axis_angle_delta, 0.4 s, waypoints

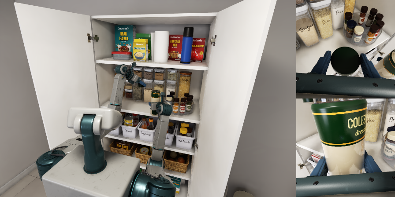R 715 -51 1476, 82 54 -18, 55 -84 -1, 63. L 774 67 1596, 64 -49 -60, -61 -79 0, 62. Camera -310 -303 1903, 90 26 -35, 29 -96 2

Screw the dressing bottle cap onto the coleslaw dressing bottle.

right position: -0.1 0.0 0.1; gripper: 5.3
left position: -5.1 -9.0 2.9; rotation: 0.01 0.02 -1.00 6.0; gripper: 5.2
